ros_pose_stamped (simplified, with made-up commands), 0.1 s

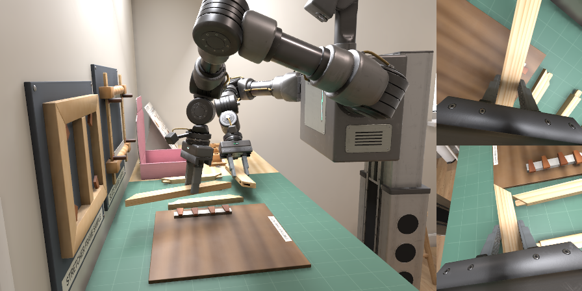R 353 -105 64, -13 63 -76, 98 21 0, 35. L 503 131 98, 16 7 -98, 43 -90 0, 35. Base. Camera 434 1032 388, -1 -98 -19, -100 1 -3
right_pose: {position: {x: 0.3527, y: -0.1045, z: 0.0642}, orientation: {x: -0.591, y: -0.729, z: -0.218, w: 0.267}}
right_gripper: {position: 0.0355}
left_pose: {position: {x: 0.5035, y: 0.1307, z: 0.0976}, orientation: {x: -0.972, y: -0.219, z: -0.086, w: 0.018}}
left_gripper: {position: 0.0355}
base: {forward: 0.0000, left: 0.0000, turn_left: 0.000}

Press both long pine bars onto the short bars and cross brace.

right_pose: {position: {x: 0.3542, y: -0.1166, z: 0.0641}, orientation: {x: -0.592, y: -0.730, z: -0.216, w: 0.266}}
right_gripper: {position: 0.0000}
left_pose: {position: {x: 0.5047, y: 0.1249, z: 0.0974}, orientation: {x: -0.986, y: -0.142, z: -0.088, w: 0.011}}
left_gripper: {position: 0.0257}
